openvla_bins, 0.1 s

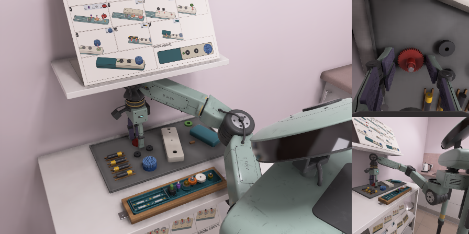R -138 79 1189, -1 83 55, 46 49 -74, 51. Base. Camera 1611, 1 -83 -55

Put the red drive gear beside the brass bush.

128 128 128 127 128 127 72 128 128 128
